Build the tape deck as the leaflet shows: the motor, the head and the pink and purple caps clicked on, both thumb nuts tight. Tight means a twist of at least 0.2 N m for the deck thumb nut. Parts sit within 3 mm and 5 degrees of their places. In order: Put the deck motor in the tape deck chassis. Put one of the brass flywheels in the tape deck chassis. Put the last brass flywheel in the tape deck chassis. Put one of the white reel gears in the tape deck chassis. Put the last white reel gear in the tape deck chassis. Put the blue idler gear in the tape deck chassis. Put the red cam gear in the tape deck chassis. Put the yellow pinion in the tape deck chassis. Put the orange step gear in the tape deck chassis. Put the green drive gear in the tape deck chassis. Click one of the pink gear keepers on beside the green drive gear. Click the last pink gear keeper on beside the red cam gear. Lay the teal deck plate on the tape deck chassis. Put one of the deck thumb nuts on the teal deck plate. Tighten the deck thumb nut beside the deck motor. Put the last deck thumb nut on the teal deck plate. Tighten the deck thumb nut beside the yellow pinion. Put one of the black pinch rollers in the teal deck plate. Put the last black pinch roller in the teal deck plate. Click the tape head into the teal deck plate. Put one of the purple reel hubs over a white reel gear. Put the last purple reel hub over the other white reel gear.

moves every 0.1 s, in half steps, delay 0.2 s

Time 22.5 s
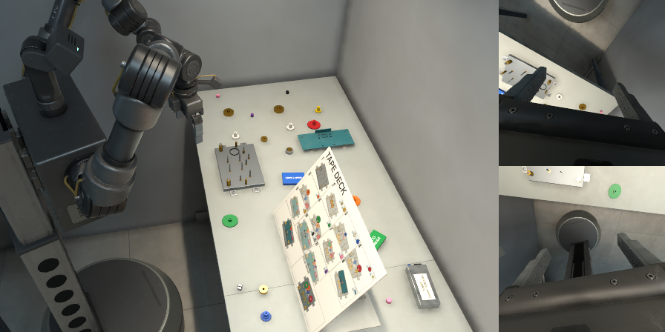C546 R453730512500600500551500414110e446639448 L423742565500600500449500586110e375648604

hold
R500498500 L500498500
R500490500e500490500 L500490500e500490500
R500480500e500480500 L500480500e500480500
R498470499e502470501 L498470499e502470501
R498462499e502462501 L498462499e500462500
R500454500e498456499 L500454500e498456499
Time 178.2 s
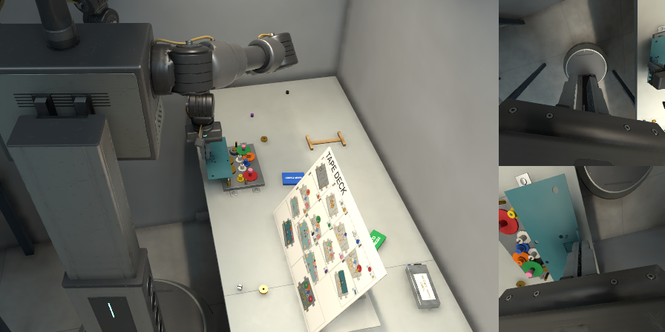C546 R459786540500600500402500483002e514697558 L393728561500600500595500468019e339633574

hold
R502498501
R518498504
R539500507
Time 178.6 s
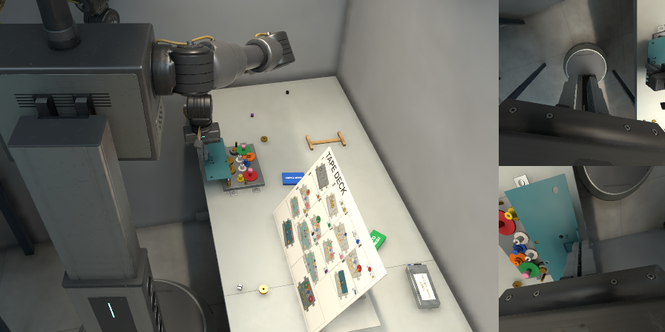C546 R458786540500600500402500481002e513697559 L393728561500600500595500468019e339633574

R553502510
R556502509
R544500506
R529500505
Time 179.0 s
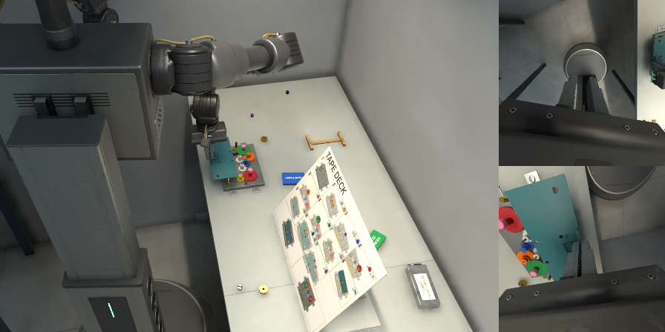C546 R466787541500600500402500481002e524694551 L393728561500600500595500468019e339633574

R512504503
R502510501
R500512500
R500510500
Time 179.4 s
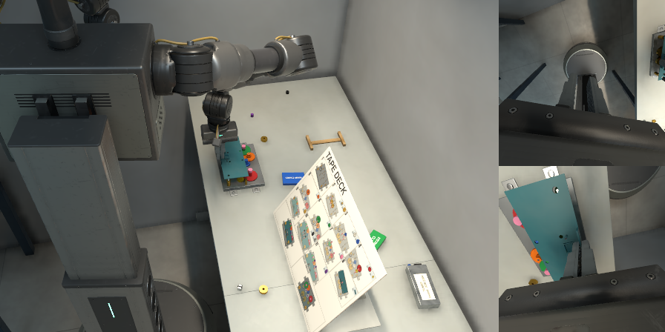C546 R471788542500600500402500481002e528693547 L393728561500600500595500468019e339633574

R500506500
R500504500
R500502500
hold
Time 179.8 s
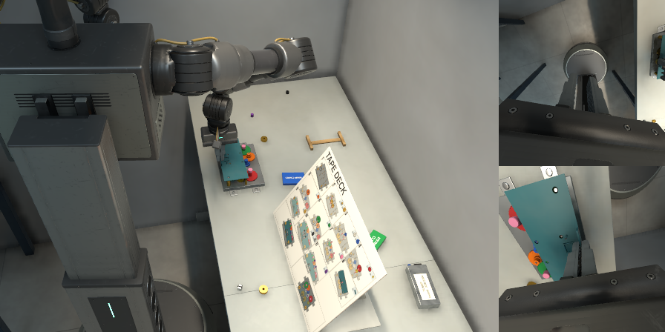C546 R471790542500600500402500481002e527694547 L393728561500600500595500468019e339633574

hold
hold
R501504498
R501508498
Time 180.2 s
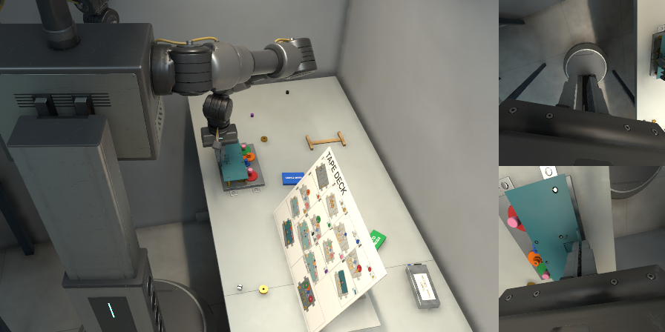C546 R471790542500600500402500481002e527694547 L393728561500600500595500468019e339633574

R498512499
R500510500
R500506500
R500502500500500500512
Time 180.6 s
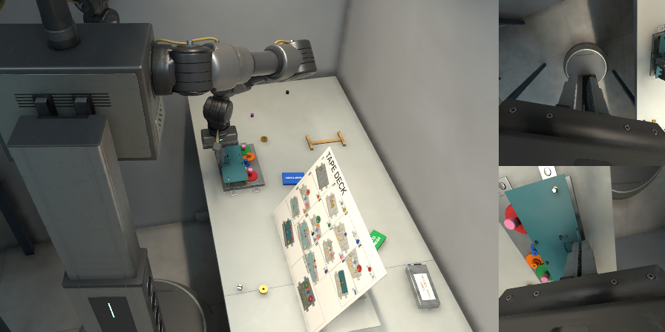C546 R471792542500600500402500481002e527696546 L393728561500600500595500468019e339633574

hold
hold
R500500500
hold
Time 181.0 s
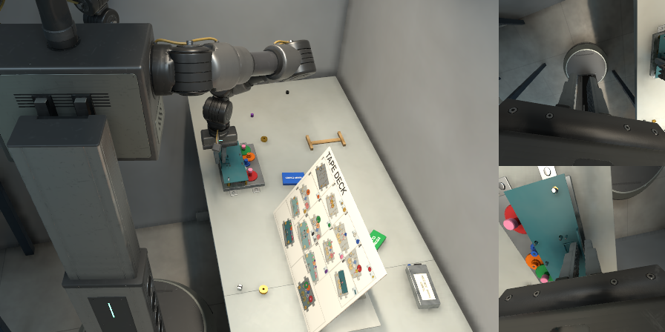C546 R471793542500600500402500481014e527696546 L393728561500600500595500468019e339633574

hold
hold
R503472504500498500500
R510450511500492500522
R537460538500472500500
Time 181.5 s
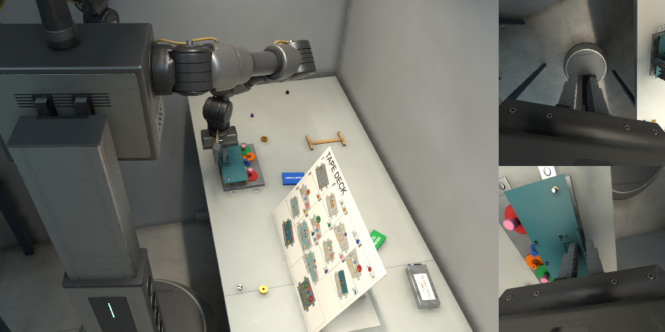C546 R471791542500600500402500481014e527694547 L393728561500600500595500468019e339633574

R568488566500454500500e543452470
R587506586500446500500
R592510591500448500500
R594506590500452500500
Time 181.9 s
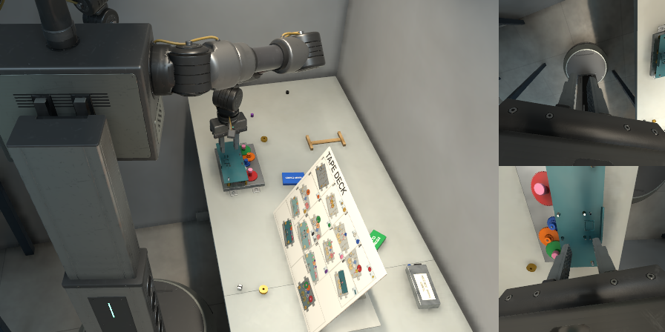C546 R481786552500600500409500459036e533687544 L393728561500600500595500468019e339633574

R591502588502454501500
R583510582502456501500
R566520570501460498500
R546524548501468498500
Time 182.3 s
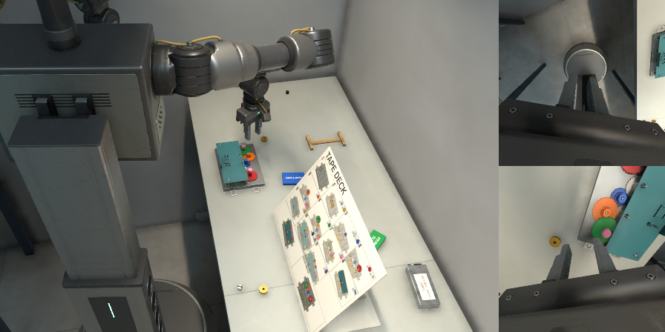C546 R500787571499600500428499431036e538682539 L393728561500600500595500468019e339633574

R524520529500480500500
R510512511500490500500
hold
hold
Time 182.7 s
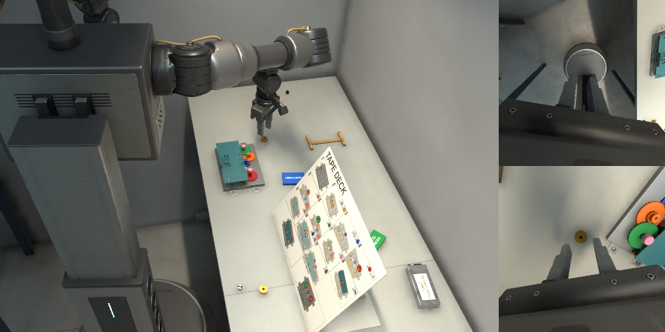C546 R509792580500600499443499418036e536683542 L393728561500600500595500468019e339633574

hold
R498516499
R497534501
R498544499
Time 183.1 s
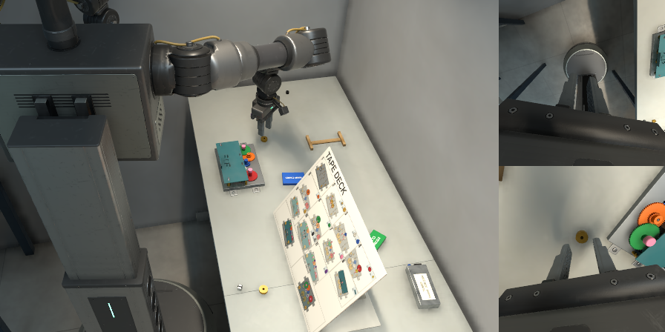C546 R509792580500600500443500418036e536683542 L393728561500600500595500468019e339633574

R500540500
R500528500
R498518499
hold
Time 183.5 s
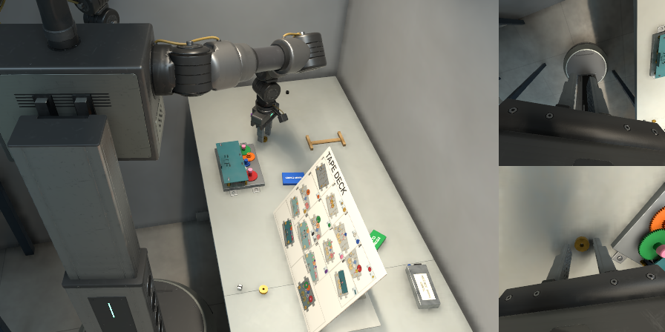C546 R509801580500600499443499418036e533687543 L393728561500600500595500468019e339633574

hold
R500500500
R500500500500500500464
hold
hold
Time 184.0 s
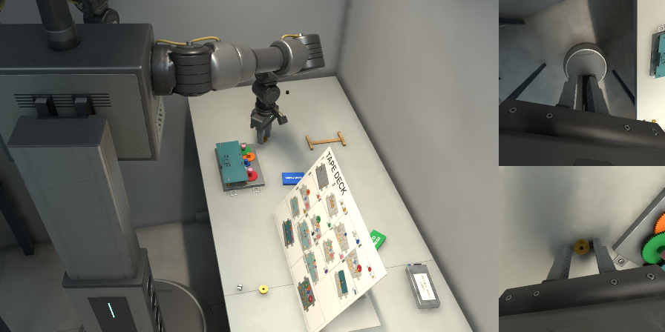C546 R509802580500600500443500418036e532689544 L393728561500600500595500468019e339633574

hold
hold
hold
R500476500
R496452498500498500500
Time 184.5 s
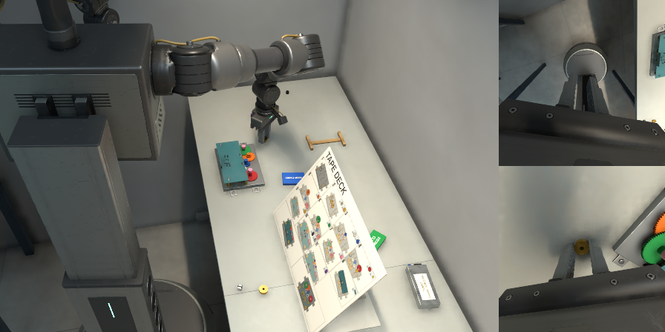C546 R509802580500600500444500417024e532689544 L393728561500600500595500468019e339633574

R477436489500482500500e518454495
R450434478500464500500
R423454465501446498500
R404478456500430500500
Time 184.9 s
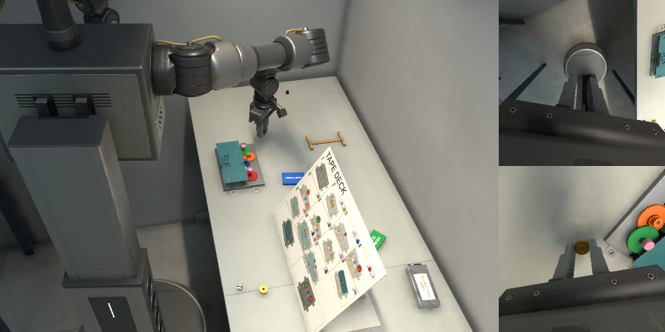C546 R506793578500600500451500413024e535684543 L393728561500600500595500468019e339633574

R395494454498424499500
R397498455498426499500
R408498460500434500500
R424498464499444502500
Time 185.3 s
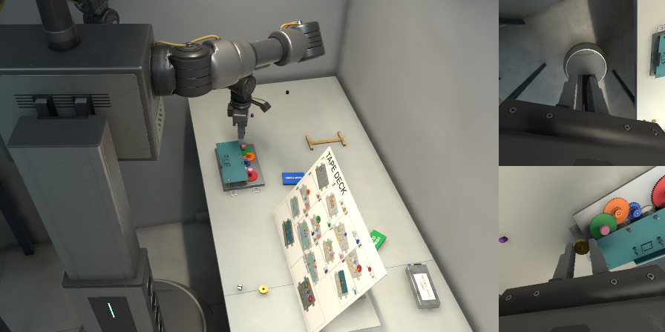C546 R483788569500600500505500400024e529682550 L393728561500600500595500468019e339633574

R448498475499462502500
R468498484500478500500
R486500493500490500500
hold
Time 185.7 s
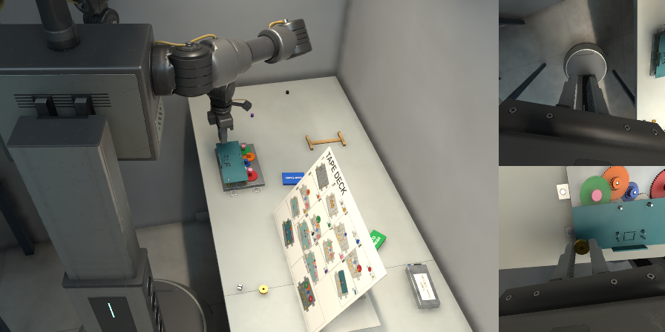C546 R472788563500600500533500406024e524684555 L393728561500600500595500468019e339633574

hold
hold
R500502500
R500504500
R500508500
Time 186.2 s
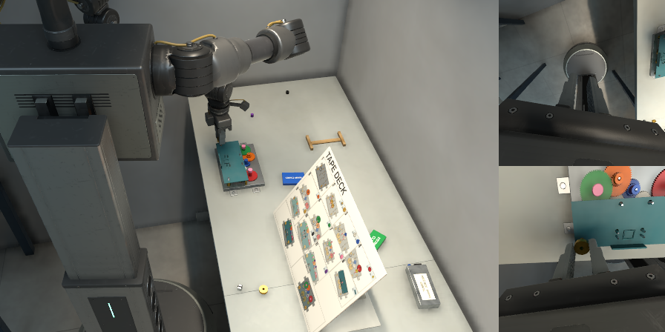C546 R471788563500600500536500407024e522685556 L393728561500600500595500468019e339633574

R500510500
R500510500
R500510500
R500508500
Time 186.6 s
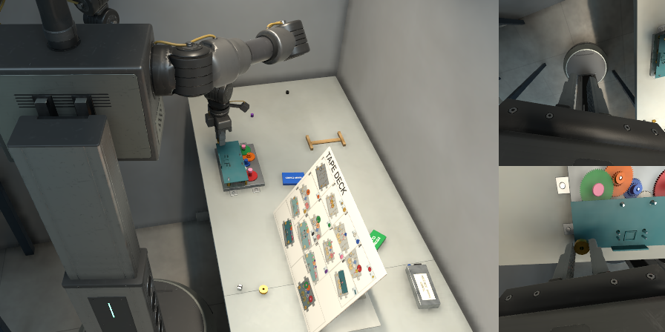C546 R471789563500600500536500407024e522686556 L393728561500600500595500468019e339633574

R500506500
R500504500
hold
hold
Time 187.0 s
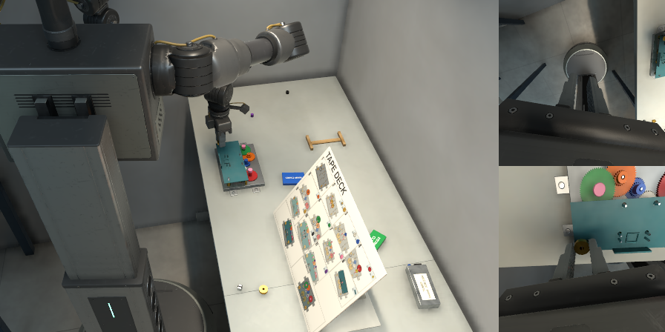C546 R471791563500600500536500407024e522687556 L393728561500600500595500468019e339633574

R500502500500546500500e497500501
R500502500500594500500
R500502500500614500500
R500502500500616500500
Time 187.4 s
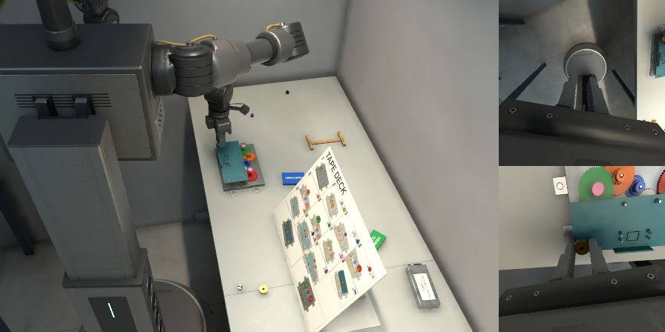C546 R471791563500600500524500403024e521687556 L393728561500600500595500468019e339633574

R500502500500618500500
R500502500500618500500e503510495
R500502500500618500500
R500502500500618500500
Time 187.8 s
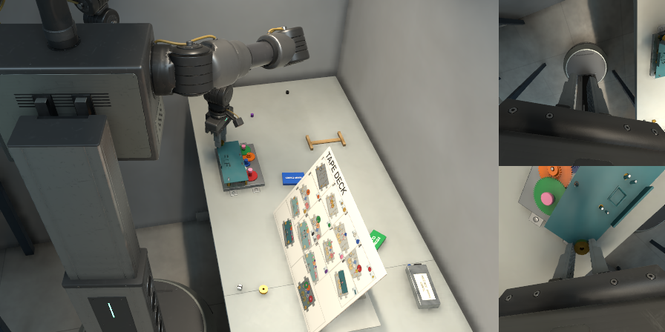C546 R471791563500600500444500417023e522690554 L393728561500600500595500468019e339633574

R502502501500618500500
R502502501500618500500
R502502501500616500500e503508493
R502502501500616500500
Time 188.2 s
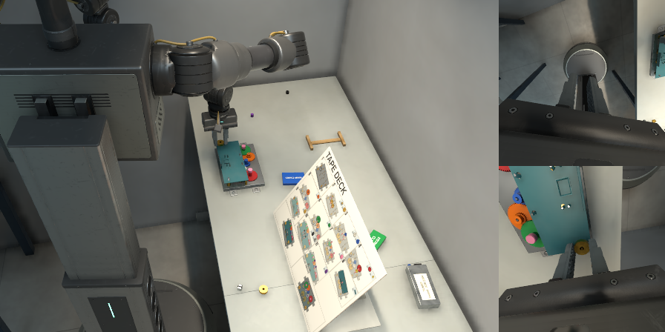C546 R471792563500600500401500487023e523692552 L393728561500600500595500468019e339633574

R502502501500618500500
R502502501500618500500
R502502501500618500500e503510493
R502502501502618501500
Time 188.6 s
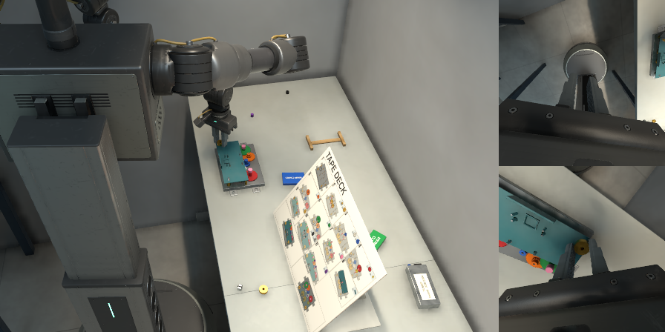C546 R471792563500600500424500565023e524694550 L393728561500600500595500468019e339633574

R502502501500618500500
R502502501500618500500
R502502501500618500500e501508494
R503502499500616500500
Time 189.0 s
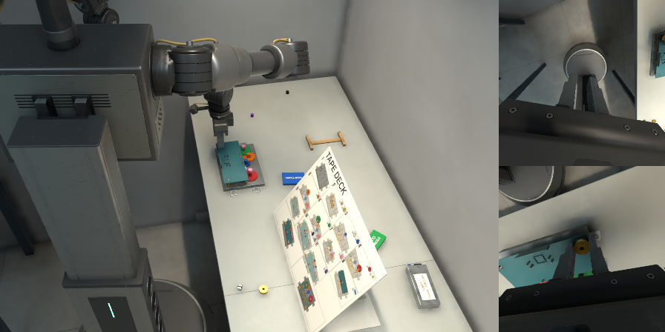C546 R471792563500600500510500599023e524698548 L393728561500600500595500468019e339633574

R503502499500616500500
R503502499500616500500
R501502498500616500500e501508494
R501502498500610500500
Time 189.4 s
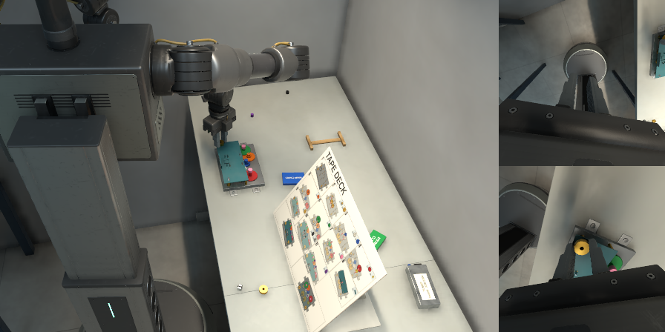C546 R471792563500600500575500567023e525699547 L393728561500600500595500468019e339633574

R501502498500570500500
R501502498500528500510
hold
hold
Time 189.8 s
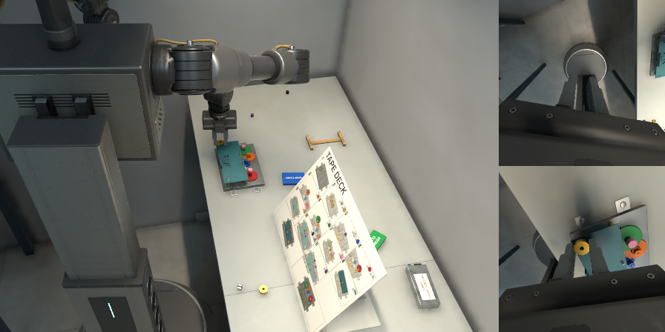C546 R471792563500600500600500500023e525701546 L393728561500600500595500468019e339633574

R500502500500498500500
R500500500500490500500
R497500501500450500500
R499500502500404500500
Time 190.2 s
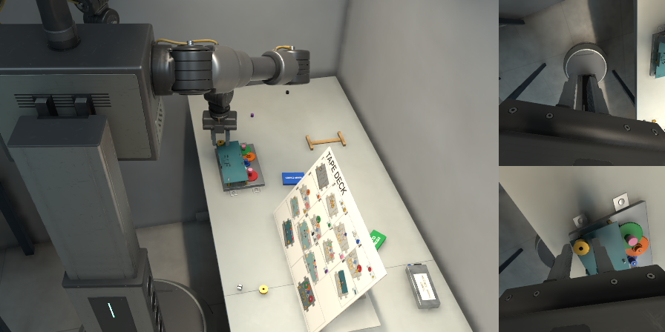C546 R471792563500600500600500499033e525701546 L393728561500600500595500468019e339633574

R499500502500380500500e497486512
R500498500500378500500
R500498500500378500500
R501500498500376500500
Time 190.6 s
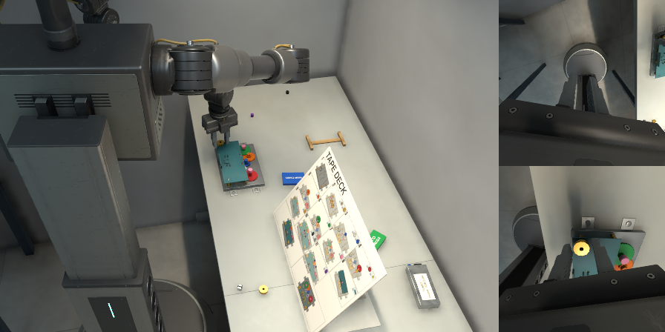C546 R471792563500600500578500563033e524698547 L393728561500600500595500468019e339633574

R500500500500376500500
R500500500500376500500e497486512
R500500500500376500500
R500500500500376500500
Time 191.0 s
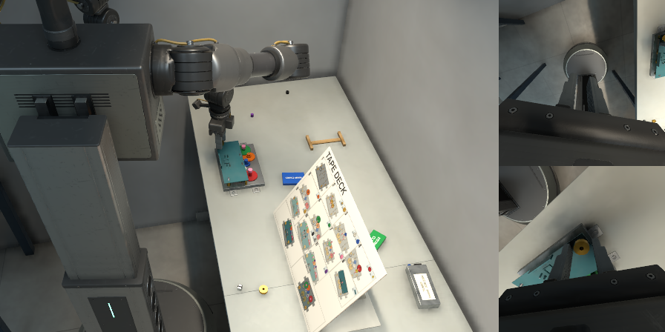C546 R471792563500600500511500599033e524697548 L393728561500600500595500468019e339633574

R498498499500376500500
R500498500500376500500
R500500500502376501500e496486509
R500500500502376501500
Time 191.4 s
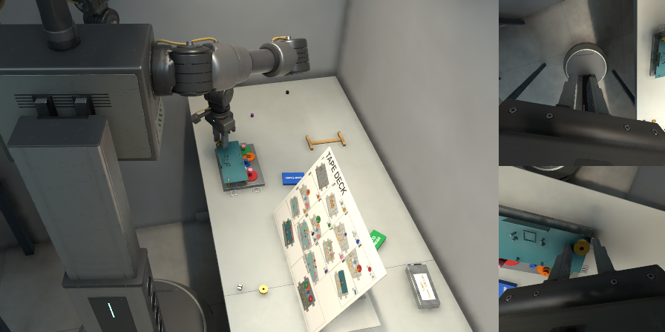C546 R471792563500600499422500563033e524695551 L393728561500600500595500468019e339633574

R498500499500374500500
R498500499500374500500
R500500500500378500500e495486511
R501500498500376500500
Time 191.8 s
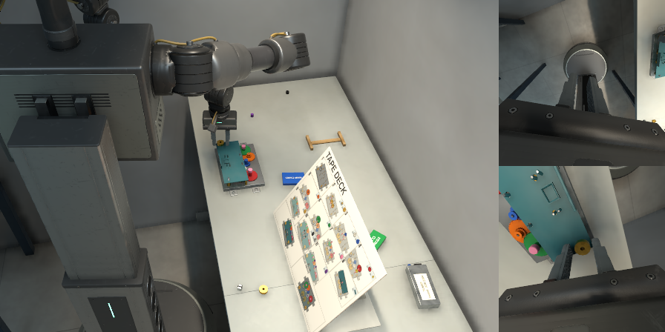C546 R471792563500600500402500478033e523692552 L393728561500600500595500468019e339633574

R500498500500376500500
R500500500500374500500
R500500500500376500500
R500500500500378500500e492486512
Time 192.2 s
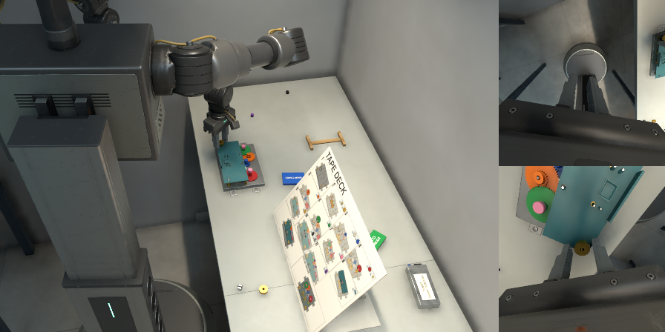C546 R471792563500600500447500415033e522690554 L393728561500600500595500468019e339633574

R500500500500378500500
R499498502500386500467
R500500500500426500500
R500500500500472500500
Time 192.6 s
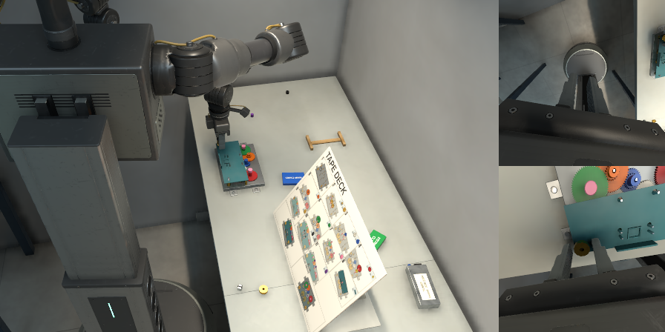C546 R471792563500600500543500410033e521687556 L393728561500600500595500468019e339633574

hold
R500498500500500500500
hold
hold
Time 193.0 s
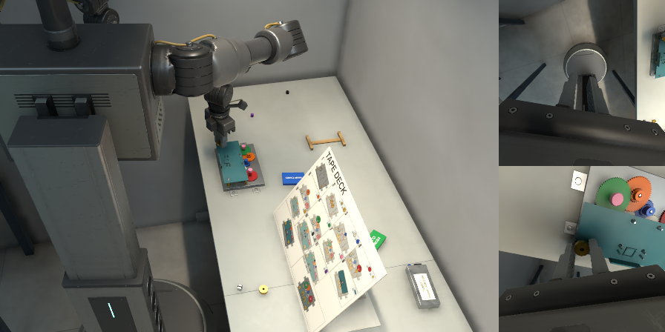C546 R471792563500600500562500421024e521687557 L393728561500600500595500468019e339633574

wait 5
R501496498500550500500
R501496498500600500500e505504494
R501496498500622500500
R501496498500624500500
R500496500500624500500
